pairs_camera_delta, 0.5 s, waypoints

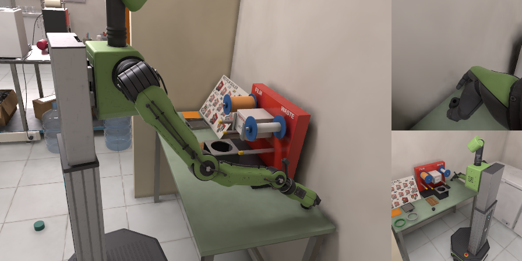R 454 276 1164, 40 42 82, 76 34 -55, 36, tips 15 12 124, 15 82 125, 7 44 74, -10 40 66. Base. Camera 775, 8 -89 -44

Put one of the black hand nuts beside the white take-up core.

position x=-1 y=+30 z=+19 rotation rx=+0.2 ry=-0.7 rz=-0.4 thumb thumb_x=+0 thumb_y=-1 thumb_z=+0 index index_x=+0 index_y=+1 index_z=+0 middle middle_x=+0 middle_y=+0 middle_z=+0 ring ring_x=+0 ring_y=+0 ring_z=-1 | base forward=+0 left=+0 turn_left=+0.0
